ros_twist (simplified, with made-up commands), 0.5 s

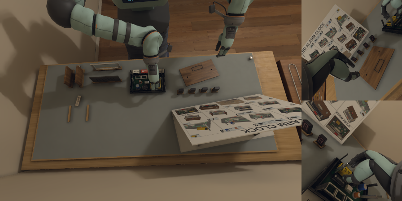R 562 49 62, 5 0 -100, 100 -4 5, 33, tips 13 16 104, 18 62 105, 4 62 105. L 466 324 136, 0 -1 -100, -100 9 0, 9, tips 13 -24 104, 13 -54 105, 5 -36 62. Base. Camera 813 46 682, -27 -3 -96, 5 100 -5

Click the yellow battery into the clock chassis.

right_twist: {linear: {x: 0.002, y: 0.001, z: -0.008}, angular: {x: -0.01, y: 0.03, z: 0.00}}
right_gripper: {position: 0.033}
right_thumb: {thumb_x: 0.000, thumb_y: 0.000, thumb_z: 0.000}
right_index: {index_x: 0.000, index_y: 0.000, index_z: 0.000}
right_middle: {middle_x: 0.000, middle_y: 0.000, middle_z: 0.000}
left_twist: {linear: {x: 0.000, y: 0.000, z: 0.000}, angular: {x: 0.00, y: 0.00, z: 0.00}}
left_gripper: {position: 0.009}
left_thumb: {thumb_x: 0.000, thumb_y: 0.000, thumb_z: 0.000}
left_index: {index_x: 0.000, index_y: 0.000, index_z: 0.000}
left_middle: {middle_x: 0.000, middle_y: 0.000, middle_z: 0.000}
cmd_vel: {linear: {x: 0.000, y: 0.000}, angular: {z: 0.000}}
